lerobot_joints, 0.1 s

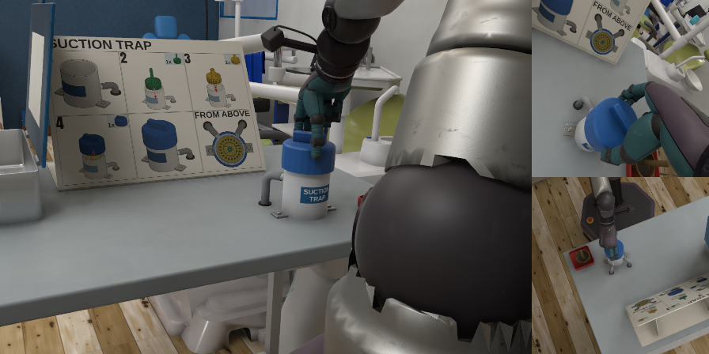R joints 79 30 45 98 -38 26 22, 469 -368 120, 0 0 -100, 79 -61 0, 82, tips 15 1 124, 24 97 125, 6 98 125, -10 43 56, -22 42 51. Torso joints 625. Camera -52 284 312, 66 -70 -29, -72 -70 5
{"j1.pos": 79.3, "j2.pos": 29.8, "j3.pos": 45.0, "j4.pos": 98.3, "j5.pos": -38.4, "j6.pos": 25.8, "j7.pos": 22.2, "grip.pos": 85, "thumb_x.pos": 15.1, "thumb_y.pos": 0.5, "thumb_z.pos": 124.2, "index_x.pos": 24.2, "index_y.pos": 97.2, "index_z.pos": 125.1, "middle_x.pos": 5.9, "middle_y.pos": 97.5, "middle_z.pos": 125.3, "ring_x.pos": -10.2, "ring_y.pos": 42.9, "ring_z.pos": 55.5, "little_x.pos": -22.0, "little_y.pos": 42.0, "little_z.pos": 50.7, "t1.pos": 624.8}

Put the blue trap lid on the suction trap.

{"j1.pos": 79.2, "j2.pos": 29.7, "j3.pos": 45.0, "j4.pos": 98.4, "j5.pos": -38.4, "j6.pos": 25.7, "j7.pos": 22.4, "grip.pos": 90, "thumb_x.pos": 15.1, "thumb_y.pos": -2.5, "thumb_z.pos": 124.2, "index_x.pos": 24.2, "index_y.pos": 100.2, "index_z.pos": 125.1, "middle_x.pos": 5.8, "middle_y.pos": 100.6, "middle_z.pos": 125.3, "ring_x.pos": -10.6, "ring_y.pos": 42.4, "ring_z.pos": 56.0, "little_x.pos": -21.6, "little_y.pos": 42.0, "little_z.pos": 50.7, "t1.pos": 625.1}
